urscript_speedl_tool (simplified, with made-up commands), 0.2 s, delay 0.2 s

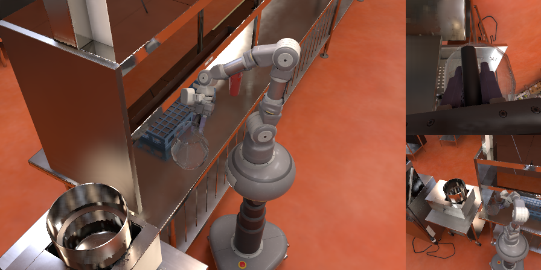R -5 1247 1261, -19 84 -51, 95 3 -31, 24. Camera 1563, 1 71 70, 100 -2 0

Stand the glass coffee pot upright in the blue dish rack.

speedl(in_tool([0.054, 0.005, 0.080, 0.00, 0.00, 0.00]), a=5)
rq_move(254)
